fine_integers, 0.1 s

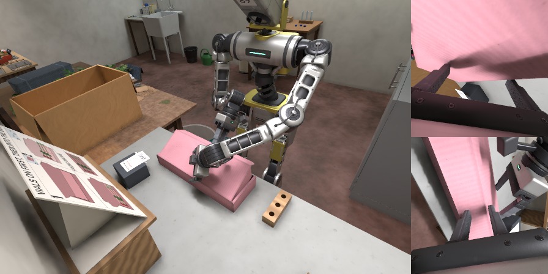R 424 -2 936, 70 -1 -71, 71 -2 70, 34. L 548 -33 890, -10 -66 -75, 75 44 -49, 110. Base. Camera 955 456 1535, -56 -55 -62, -64 77 -11
42384,-245,93575,17861,17422,7154,3440,54772,-3331,88986,11882,24887,-10064,10959,0,0,0

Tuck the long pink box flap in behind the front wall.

43509,-307,92770,17828,17390,7191,3447,54625,-3268,88663,11951,24970,-9989,11000,9,0,1
